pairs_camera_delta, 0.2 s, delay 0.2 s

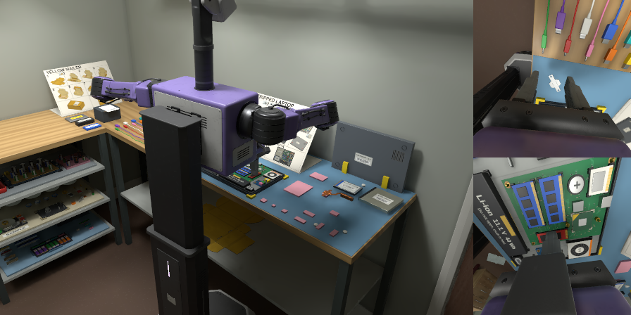R 79 64 1661, 5 91 41, 70 -33 64, 0. L -257 -63 1805, -2 89 45, 70 -31 65, 52. Base. Camera 840, 1 -89 -45

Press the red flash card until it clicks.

R: position x=+0 y=+13 z=+7 rotation rx=-0.2 ry=+0.0 rz=+0.1 | L: position x=+0 y=+0 z=+1 rotation rx=-0.1 ry=+0.0 rz=+0.0 | base forward=+0 left=+0 turn_left=+0.0
